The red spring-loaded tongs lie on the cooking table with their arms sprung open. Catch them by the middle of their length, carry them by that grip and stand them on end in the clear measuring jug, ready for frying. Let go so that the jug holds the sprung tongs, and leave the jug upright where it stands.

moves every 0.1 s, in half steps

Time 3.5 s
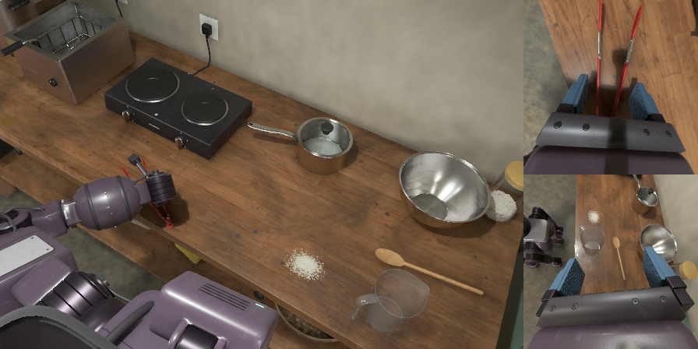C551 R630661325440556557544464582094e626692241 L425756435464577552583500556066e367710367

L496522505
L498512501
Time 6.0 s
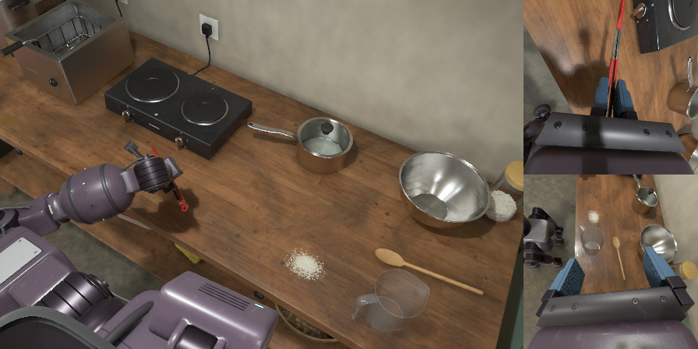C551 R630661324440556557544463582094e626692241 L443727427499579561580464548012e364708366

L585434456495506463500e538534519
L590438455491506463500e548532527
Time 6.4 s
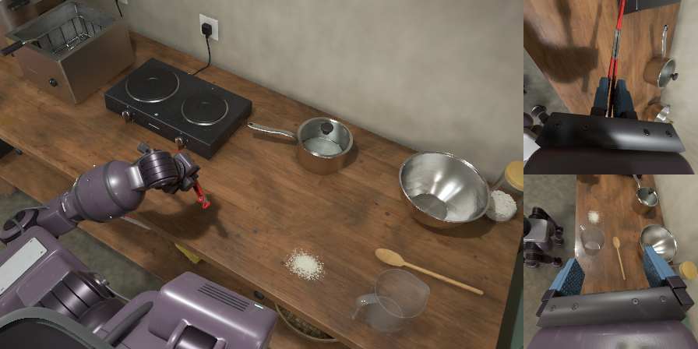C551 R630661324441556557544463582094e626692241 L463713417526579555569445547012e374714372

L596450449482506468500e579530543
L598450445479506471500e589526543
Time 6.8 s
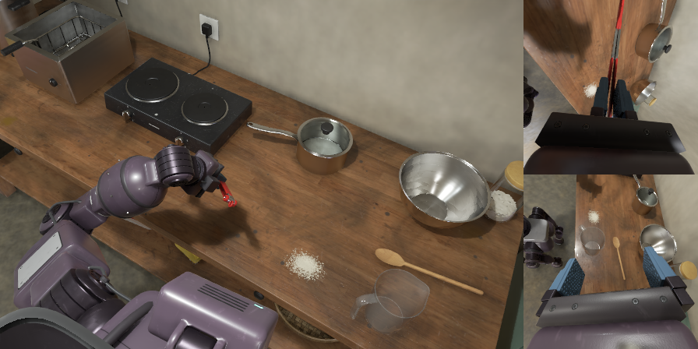C551 R630660324441556557544463582094e626692241 L483704406545579542558439553012e391719380

L599462447474506478500e585490548
L600460444473504479500e585480548
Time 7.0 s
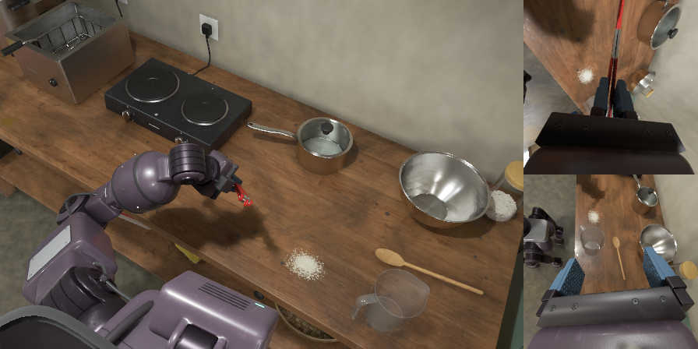C551 R630661325441556557544464582094e626692241 L493700401551579534555440558012e399718386

L598464441472504482500e587480544
L597468444472504485500
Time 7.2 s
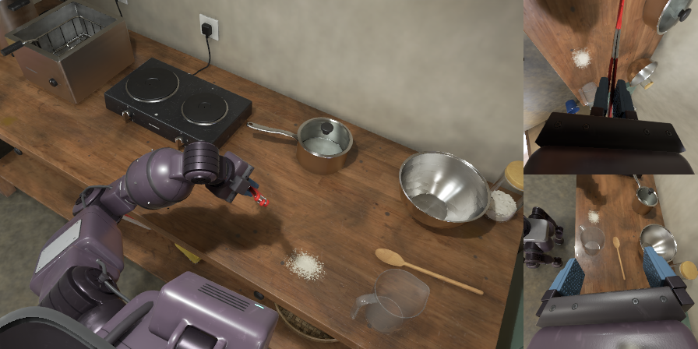C551 R630661324441556557544463582094e626692241 L503696395556579525552442563012e408716390

L599472443471504488500
L600472442472502489500e605488521
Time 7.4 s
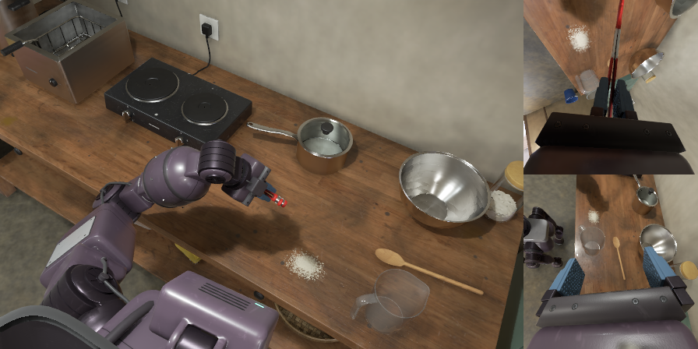C551 R630661325440556557544464582094e626693242 L513693389560579516551447568012e419716393

L599472443471502492500e595474520
L597474444472502494500e597478512
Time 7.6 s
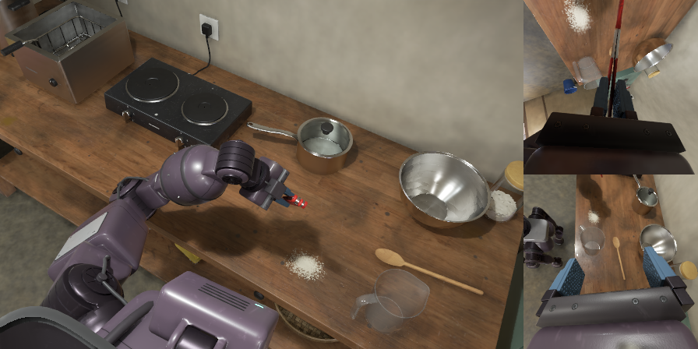C551 R630660324441556557544463582094e626692241 L521691385561578511550451572012e429713395

L599478443471502495500e607492501
L600480442472500497500e612498491
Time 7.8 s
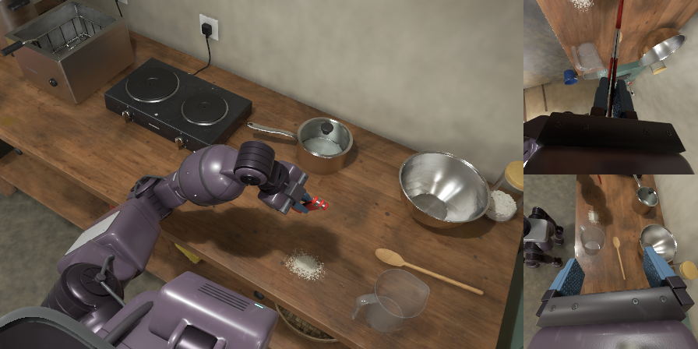C551 R630661324441556557544464582094e626692241 L533689378563578500550460577012e440712396

L599480443475500497500e610494483
L599480443476500499500e605490476
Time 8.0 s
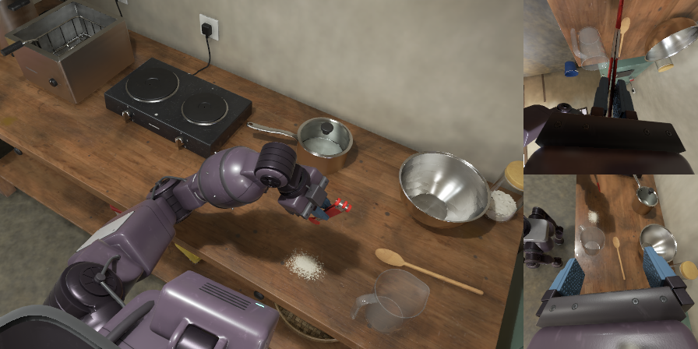C551 R630661325440556557544464582094e626693242 L543687372563577493550467580012e452711394

L598484441477500501500
L599486443476498503500
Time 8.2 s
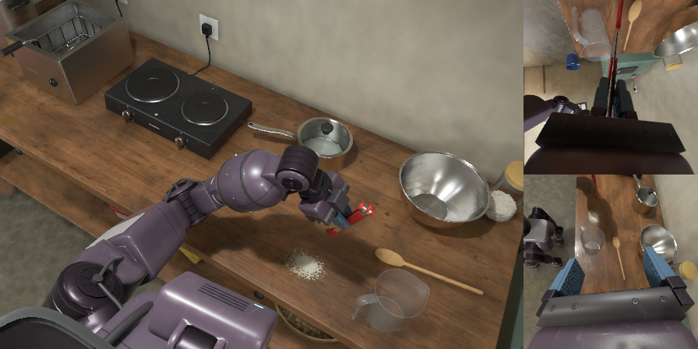C551 R630660324441556557544463582094e626692241 L551685367563577488550472582012e462710392

L600490444478498502500
L600490444479498504500
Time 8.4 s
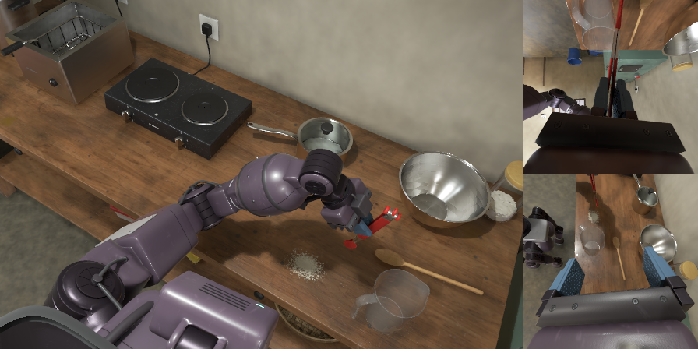C551 R630661325440556557544464582094e626692241 L564684360562576481550481585012e472708388

L600492444481496503500
L598492445482496505500
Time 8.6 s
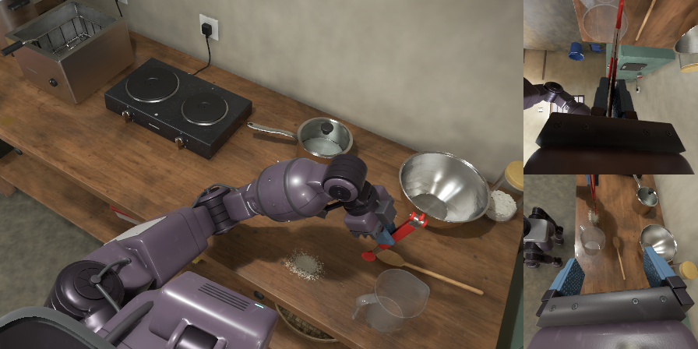C551 R630660324441556557544463582094e626692241 L574683354561576476549488586012e481706384

L598494445483494503500
L596496446483494503500
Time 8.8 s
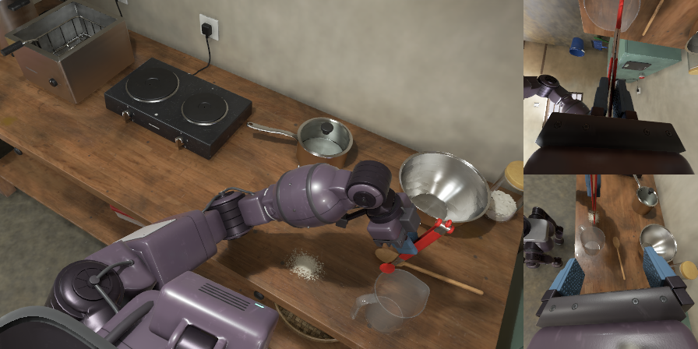C551 R630661325441556557544464582094e626692241 L584683349559576473548494588012e489703380

L583498455487494501500
L559500470491496501500
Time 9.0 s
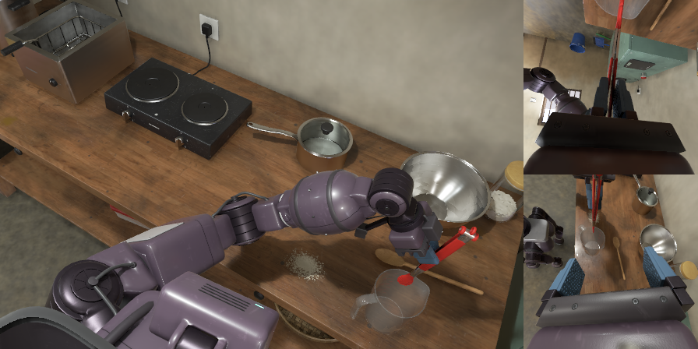C551 R630661324440556557544463582094e626692241 L592683344559575470546499589012e495701375

L534500486496496500500
hold
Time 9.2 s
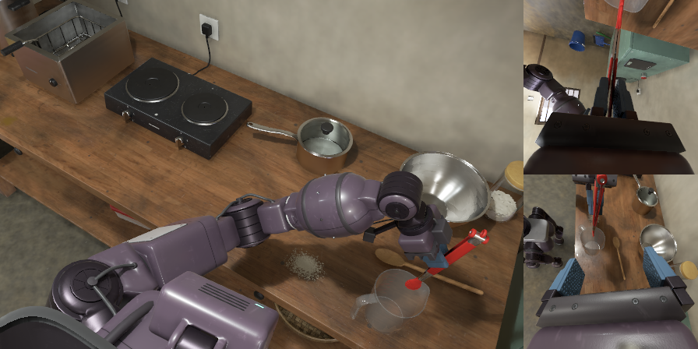C551 R630661324441556557544463582094e626692241 L595683343559575470545500589012e498699373

hold
hold
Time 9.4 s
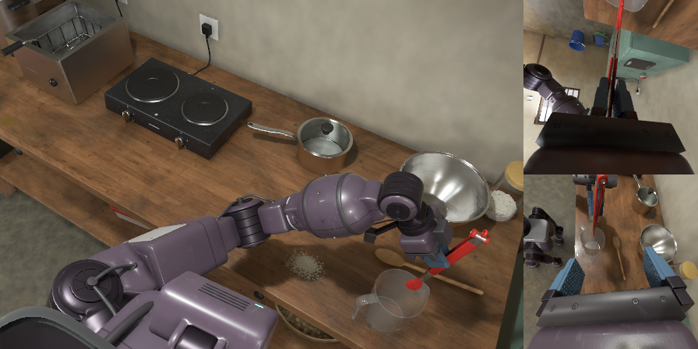C551 R630661324441556557544463582094e626692241 L595683343559575470545500589012e499699373

hold
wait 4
L503520501
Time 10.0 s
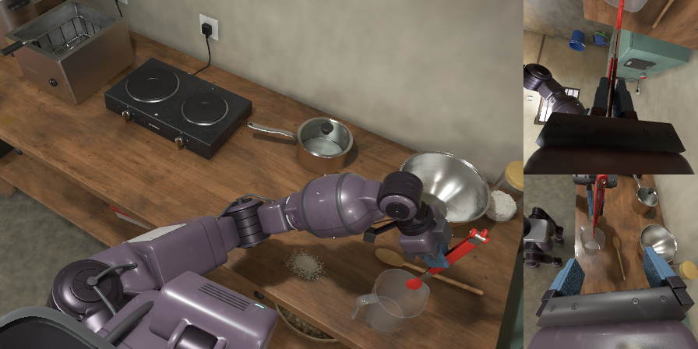C551 R630661324440556557544463582094e626692241 L595683343559575470545500589012e498699373

L504544500500502500500
L504578500
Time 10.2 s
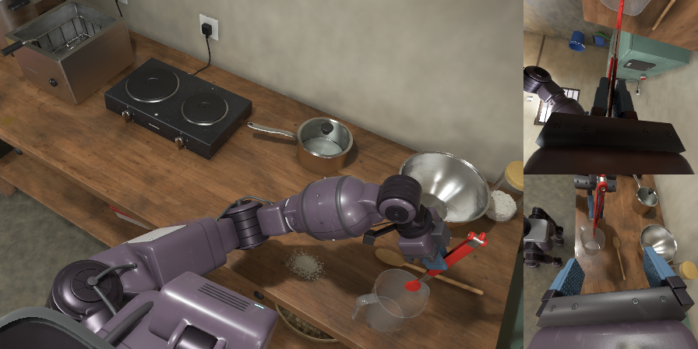C551 R630661324441556557544463582094e626692241 L595687343559575470546500589012e498702372

L503596501
L500610500
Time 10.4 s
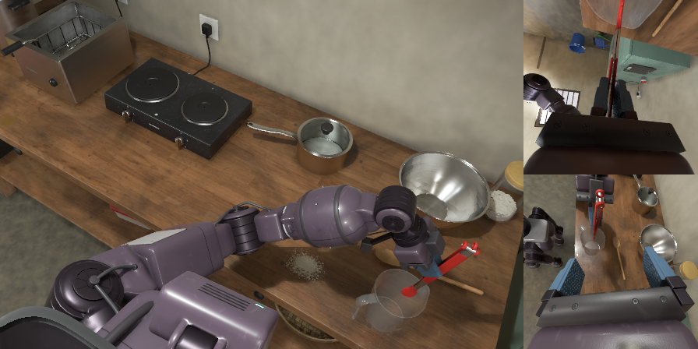C551 R630661325440556557544464582094e626692241 L595697343559575469546500589012e495707371

L499608498e471566480
L499600498
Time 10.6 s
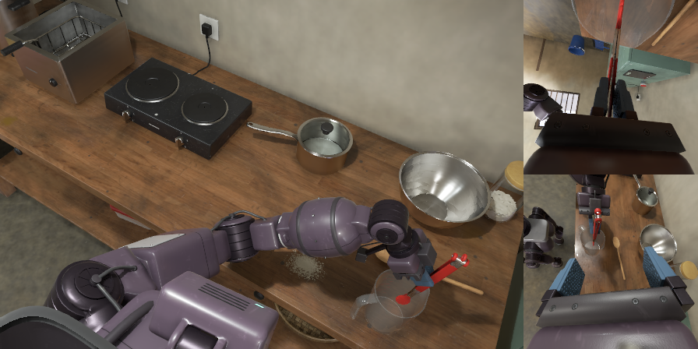C551 R630661324441556557544464582094e626692241 L595708343559575469546500589012e492714369

L499586498
L498568501
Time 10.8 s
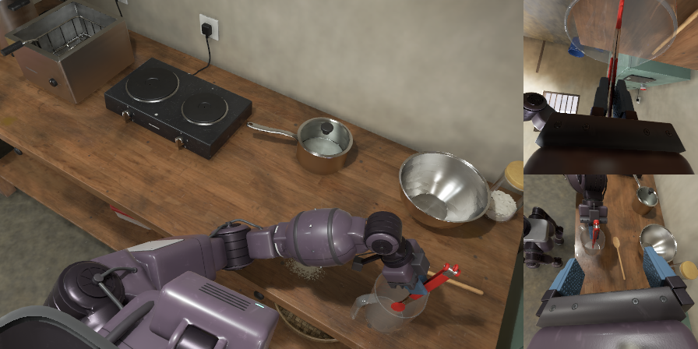C551 R630661325440556557544464582094e626693241 L595717343559574469546500589012e490719368

L498554501
L500536500
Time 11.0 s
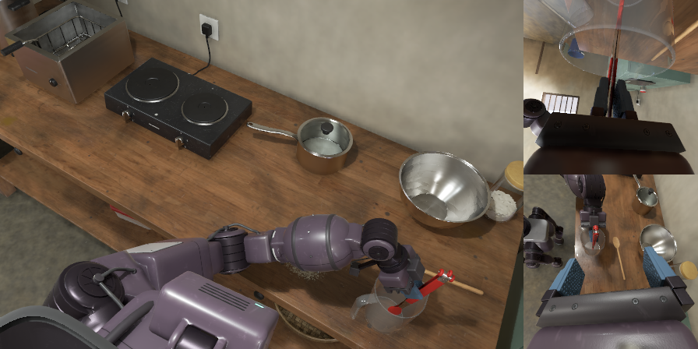C551 R630660324441556557544463582094e626692241 L595722343559575469546500589012e488722367

L500522500
R500500500 L500510500
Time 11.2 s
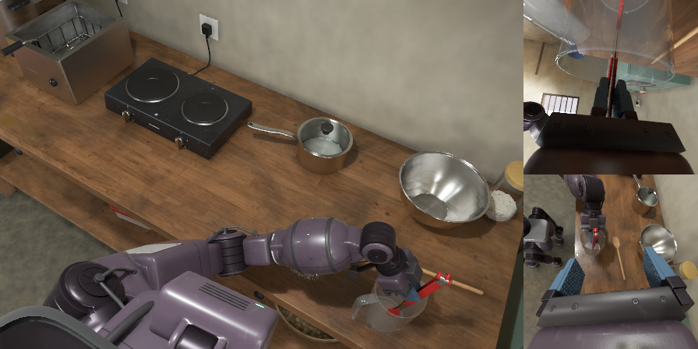C551 R630661324441556557544463582094e626692241 L595725343559575469546500589012e488723366

hold
hold
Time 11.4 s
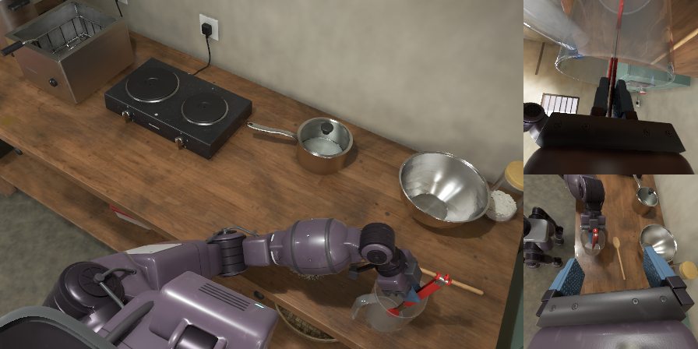C551 R630660324440556557544463582094e626692241 L595726343559575469546500589012e487723366

hold
L500500500500500500540
L500502500500500500540
L500502500500500500540
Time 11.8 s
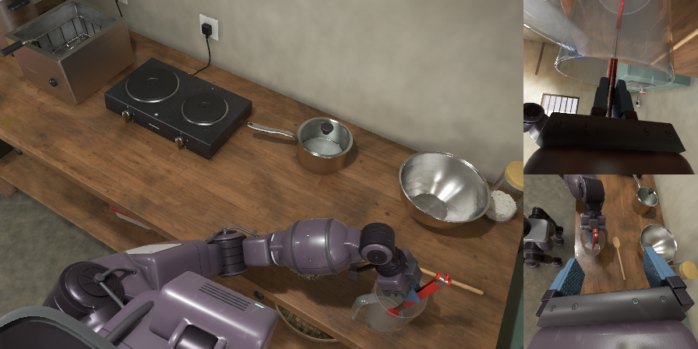C551 R630660324440556557544463582094e626692241 L595726343559575469546500589012e487723366

L500504500500500500540
L500504500500500500540
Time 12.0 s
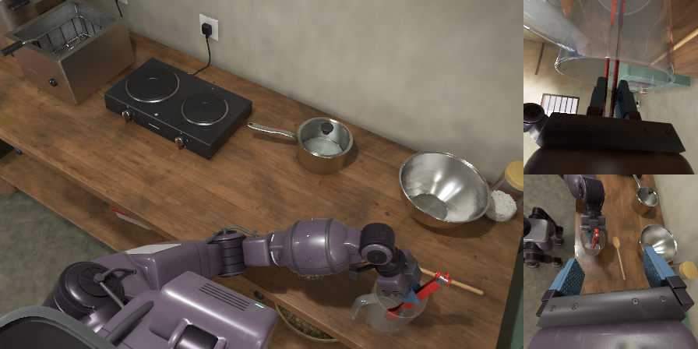C551 R630660324440556557544463582094e626692241 L595726343559575469546500589027e487723366

L500504500500500500526
hold
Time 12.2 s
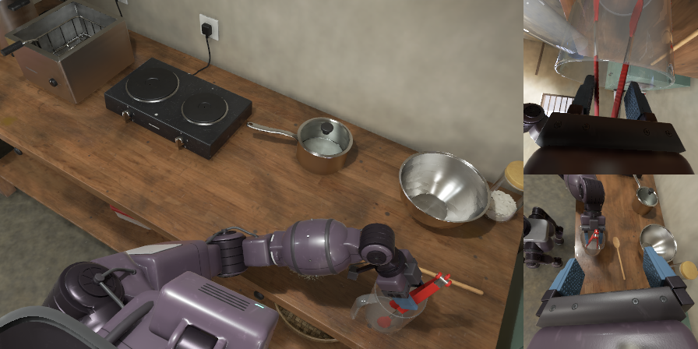C551 R630661324440556557544464582094e626692241 L595727343559575469546500589053e487723366

hold
hold
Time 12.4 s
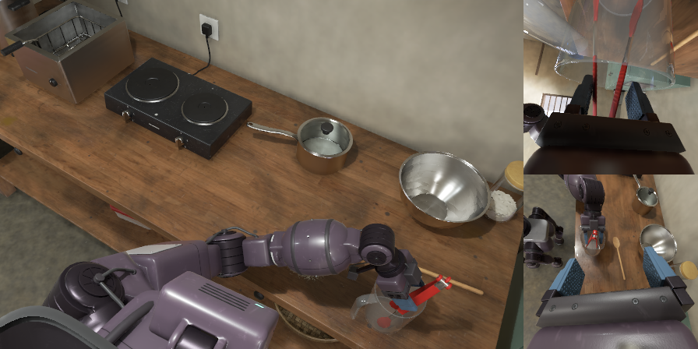C551 R630660324440556557544464582094e626692241 L595727343559575469546500589053e487723366

L493492504
L485480510
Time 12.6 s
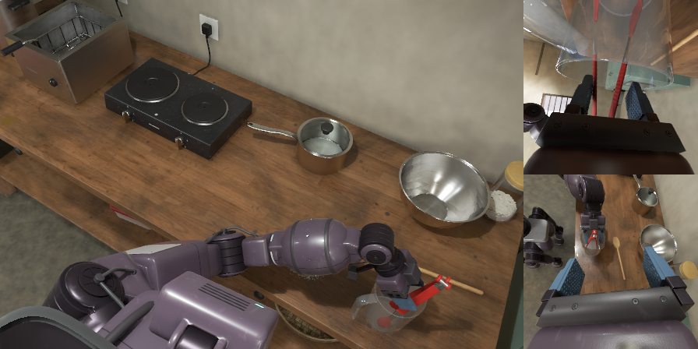C551 R630661324440556557544464582094e626692242 L594726343559575469546500589053e487723366

L470460516
L462444519
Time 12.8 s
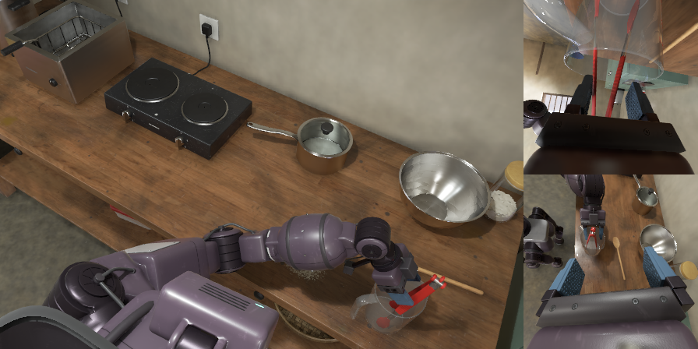C551 R630661324440556557544463582094e626692242 L592723344559575469546500589053e486723368

L454430524
L452422525
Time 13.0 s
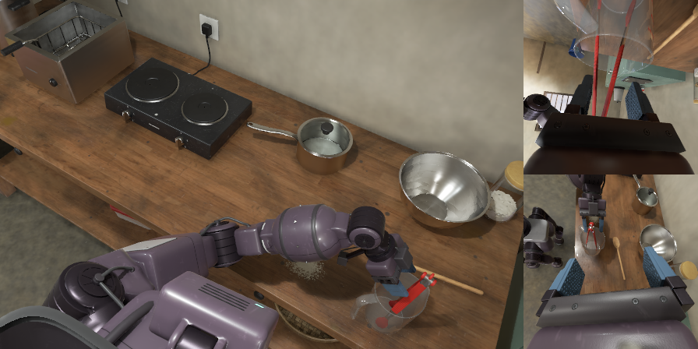C551 R630660324440556557544463582094e626692241 L588716347559575470546500589053e484721371

L447414529
L447416529
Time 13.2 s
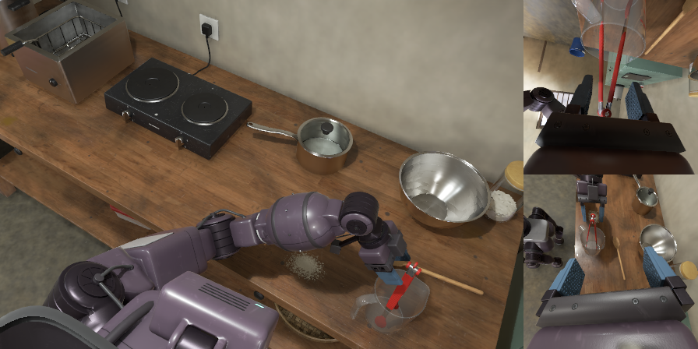C551 R630660324440556557544463582094e626692241 L581705350559574470546500589053e482719375

L457432525
L470452516
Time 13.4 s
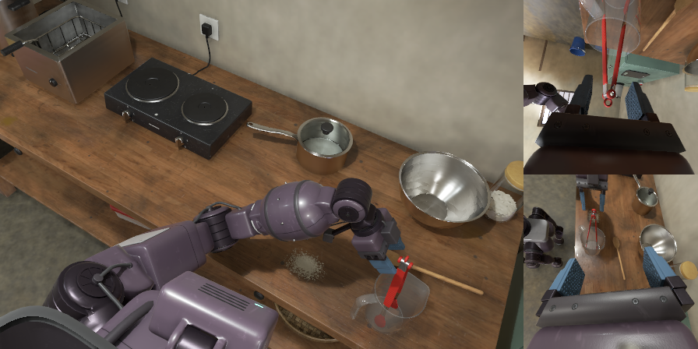C551 R630660324440556557544463582094e626692241 L577699352559574470546500589053e480716378

L485476507
hold
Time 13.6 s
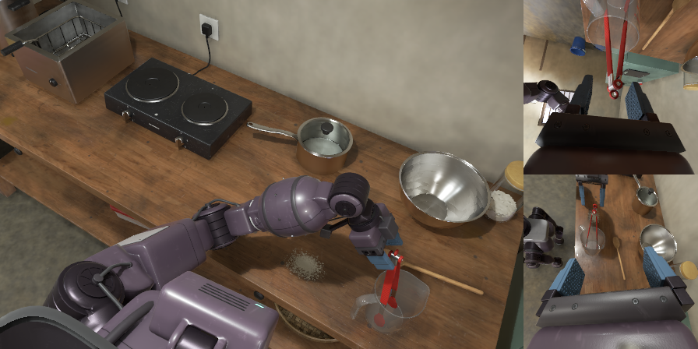C551 R630661324440556557544464582094e626692241 L576697353559574469546500589053e480715379

hold
hold
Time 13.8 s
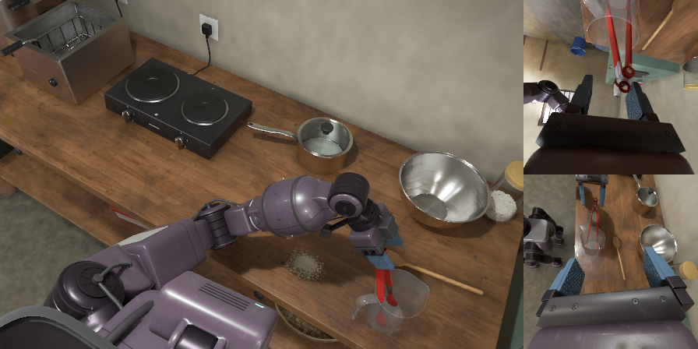C551 R630661325440556557544464582094e626693242 L576697353559574469546500589053e480715380

hold
hold
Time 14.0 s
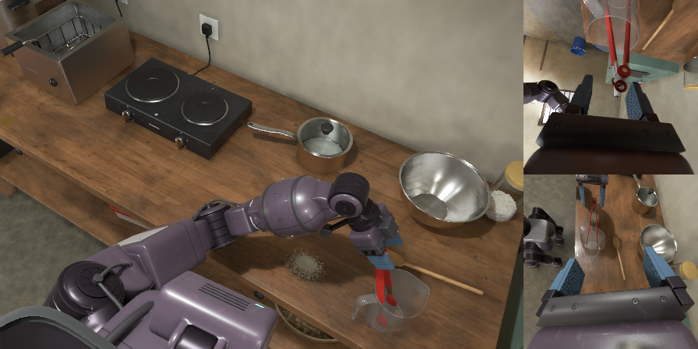C551 R630660324440556557544464582094e626692242 L576697353559575469546500589053e480715380

L502500499
hold
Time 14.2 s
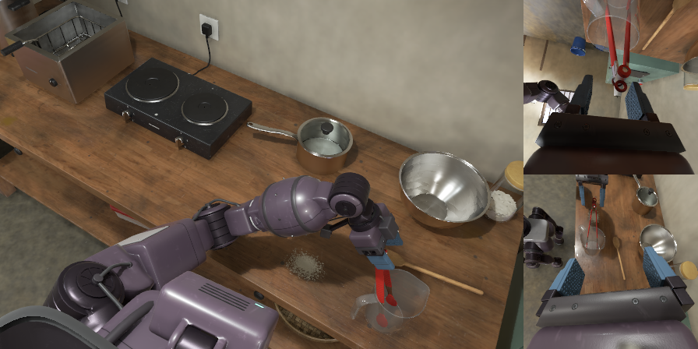C551 R630660324440556557544463582094e626692241 L576697353559574469546500589053e480715379

hold
hold
L497480502500500500540
